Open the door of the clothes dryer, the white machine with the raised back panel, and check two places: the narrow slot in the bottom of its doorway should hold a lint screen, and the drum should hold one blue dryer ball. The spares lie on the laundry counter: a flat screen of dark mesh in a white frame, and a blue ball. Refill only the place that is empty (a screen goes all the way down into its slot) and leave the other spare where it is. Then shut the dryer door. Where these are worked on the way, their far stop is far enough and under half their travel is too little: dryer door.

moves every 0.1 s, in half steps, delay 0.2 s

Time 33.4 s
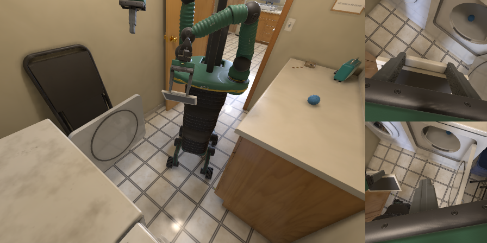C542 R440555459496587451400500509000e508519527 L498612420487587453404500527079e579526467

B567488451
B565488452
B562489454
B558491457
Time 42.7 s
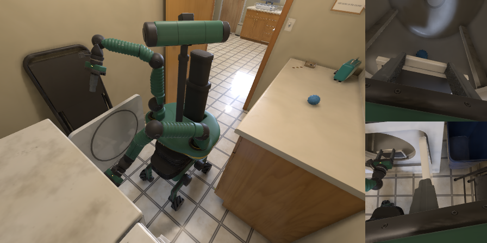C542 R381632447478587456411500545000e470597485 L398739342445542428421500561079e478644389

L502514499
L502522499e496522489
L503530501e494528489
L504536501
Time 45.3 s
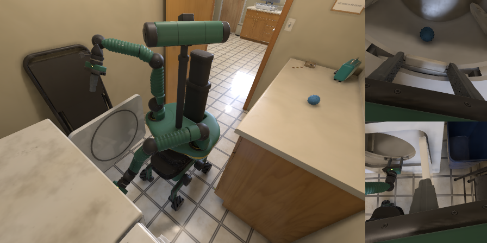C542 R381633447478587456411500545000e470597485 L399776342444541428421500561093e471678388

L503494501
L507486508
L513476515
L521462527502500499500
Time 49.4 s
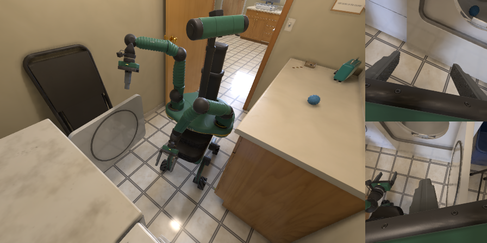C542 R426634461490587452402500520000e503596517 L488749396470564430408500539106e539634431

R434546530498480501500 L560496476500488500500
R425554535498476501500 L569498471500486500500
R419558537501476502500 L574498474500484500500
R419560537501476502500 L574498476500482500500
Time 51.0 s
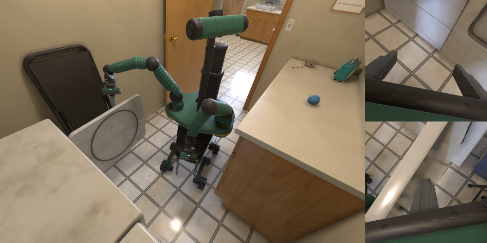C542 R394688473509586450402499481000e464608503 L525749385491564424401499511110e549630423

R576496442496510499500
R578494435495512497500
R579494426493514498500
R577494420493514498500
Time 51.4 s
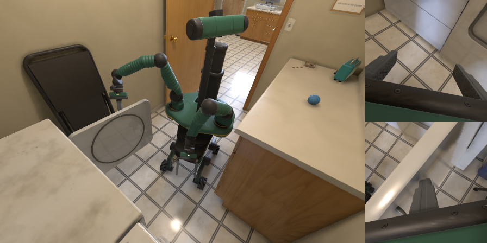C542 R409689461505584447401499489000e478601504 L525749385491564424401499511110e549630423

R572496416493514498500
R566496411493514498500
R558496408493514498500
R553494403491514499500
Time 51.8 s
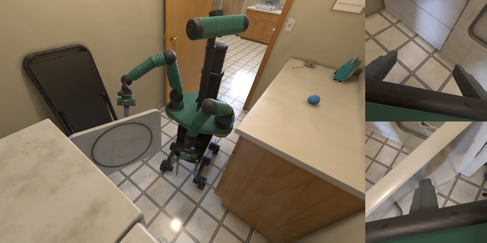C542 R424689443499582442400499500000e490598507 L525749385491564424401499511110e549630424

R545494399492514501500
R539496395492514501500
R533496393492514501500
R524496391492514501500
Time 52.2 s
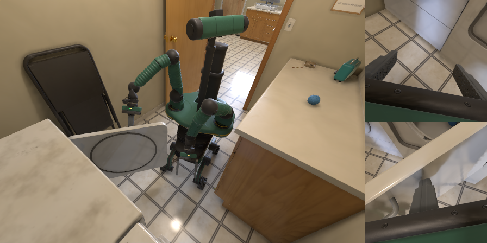C542 R434689421493579439401500511000e493597505 L525749385491564424401499511110e549630424

R515494390492514501500
R508494388492514501500
R499496387492514502500e478522438
R491496389492516502500
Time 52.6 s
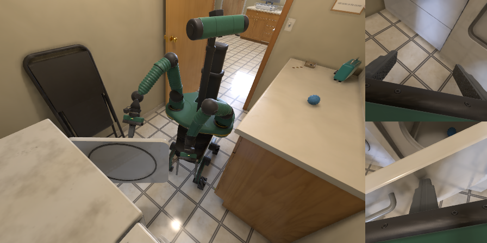C542 R437689395485575436403500523000e490600495 L525749385491564424401499511110e549630424

R483494390490516503500
R477494390490516503500 L502496499
R469496392492514502500e513550403
R462496397493514504500e520560401
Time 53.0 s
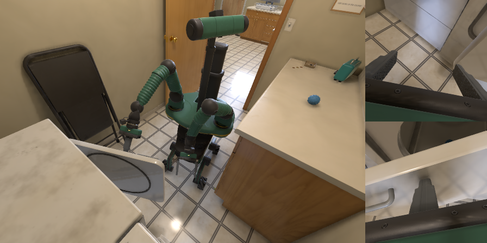C542 R434689374477572435406500533000e488606479 L525749385491564424401499511110e549630424

R461494405493514504500e515564411
R461494418493514504500e509564424
R464496436493510504500e505560437
R472496452495508504500
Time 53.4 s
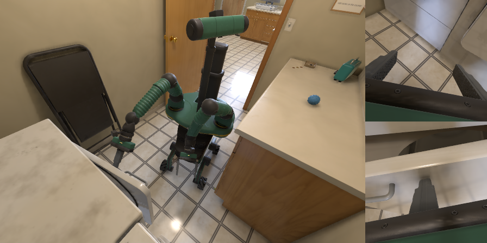C542 R425689353469569435410501543000e491619460 L525749385491564424401499511110e549630424

R477496469497506503500
R486494482497504503528
R495488497
R504480513499500503540
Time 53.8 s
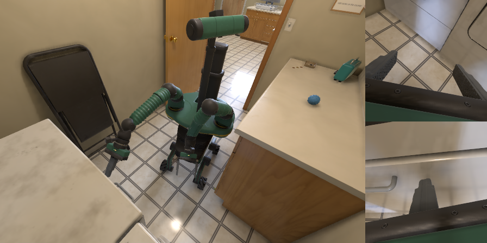C542 R421689347466568435411500547000e491627453 L525749385491564424401499511110e549630424

R514466529499500503540
R520454542500500500540e530462528
R527444552500500500539e534454539
R532438559500500500540
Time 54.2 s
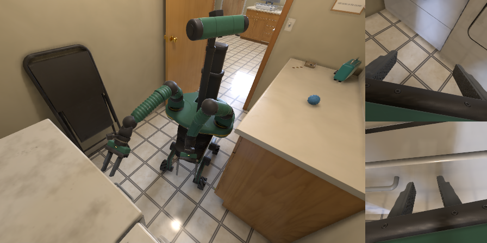C542 R424683352465567434412500547058e495621457 L525749385491564424401499511110e549630424

R533436563502500499538
R531436564
R527444557e520462556
R524452547e509468554
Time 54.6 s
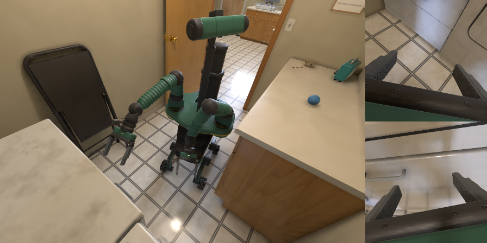C542 R431670364465566434411500546110e502610470 L525749385491564424401499511110e549630424

R517464534e503478541
R512476524e500486525
R506488513
hold
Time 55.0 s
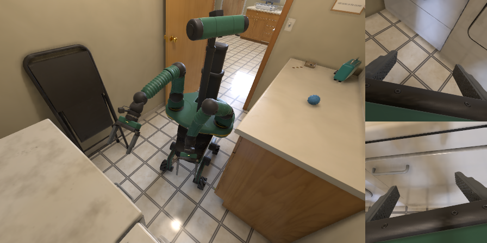C542 R435662372465567434411500546110e503604480 L525749385491564424401499511110e549630424

hold
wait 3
R503494501
hold
R503494501
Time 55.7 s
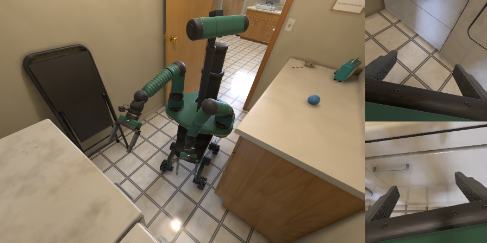C542 R435662372465567434411500547110e503604480 L525749385491564424401499511110e549630424

hold
hold
hold
hold
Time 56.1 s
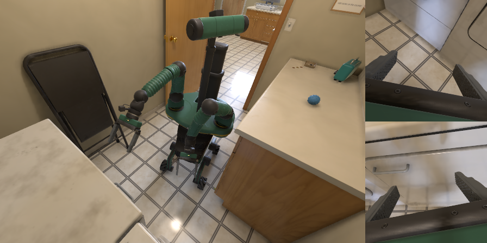C542 R435662372465567434411500547110e504604480 L525749385491564424401499511110e549630424

hold
hold
hold
hold
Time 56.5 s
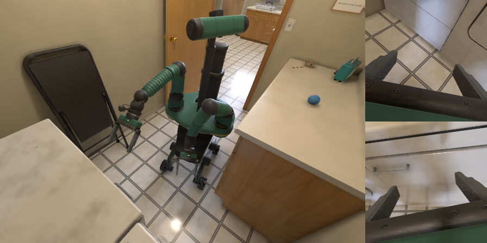C542 R435662372465567434411500547110e504604480 L525749385491564424401499511110e549630424

hold
hold
hold
hold
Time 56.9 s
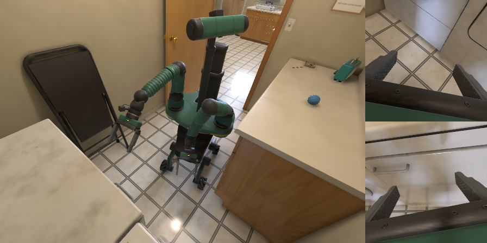C542 R435662372465567434411500547110e504604480 L525749385491564424401499511110e549630424

done
